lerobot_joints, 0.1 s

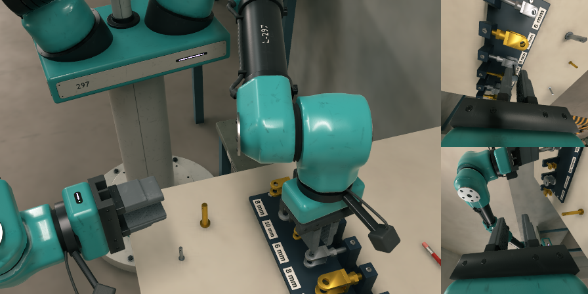R joints 9 55 60 68 88 -27, 741 -165 1010, 1 100 0, 1 0 -100, 28. L joints -19 71 38 -21 74 24, 837 37 937, 7 0 -100, 0 -100 -1, 13. Camera 1130 -248 1497, -64 30 -71, 42 91 0
{"right_j1.pos": 8.5, "right_j2.pos": 55.3, "right_j3.pos": 60.3, "right_j4.pos": 68.4, "right_j5.pos": 88.2, "right_j6.pos": -27.3, "right_grip.pos": 29, "left_j1.pos": -18.7, "left_j2.pos": 71.2, "left_j3.pos": 38.5, "left_j4.pos": -21.3, "left_j5.pos": 74.3, "left_j6.pos": 24.3, "left_grip.pos": 14}

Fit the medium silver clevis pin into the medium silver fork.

{"right_j1.pos": 8.5, "right_j2.pos": 55.3, "right_j3.pos": 60.3, "right_j4.pos": 68.4, "right_j5.pos": 88.2, "right_j6.pos": -27.3, "right_grip.pos": 29, "left_j1.pos": -18.5, "left_j2.pos": 71.4, "left_j3.pos": 39.1, "left_j4.pos": -21.4, "left_j5.pos": 73.6, "left_j6.pos": 24.5, "left_grip.pos": 9}
